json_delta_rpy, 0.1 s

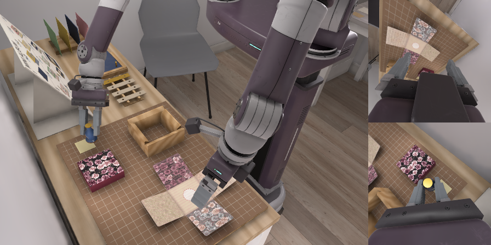R 619 -73 90, 37 49 -79, 80 -60 0, 27. L 487 320 196, 15 -19 -97, 93 37 7, 94. Base. Camera 763 594 743, -42 -59 -69, -83 56 3

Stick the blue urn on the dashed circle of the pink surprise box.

{"right": {"position": {"x": -10.4, "y": 20.9, "z": 1.3}, "grip": 0.01}}
